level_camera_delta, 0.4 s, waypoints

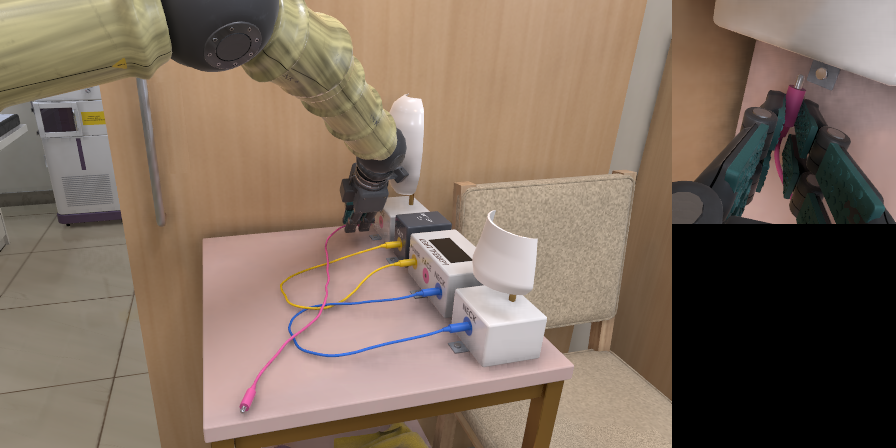R 46 407 973, -14 82 55, 19 57 -80, 11. Base. Camera 1253, 0 39 92, 100 -1 0

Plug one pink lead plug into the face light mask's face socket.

R521499505500500500489 B500500500
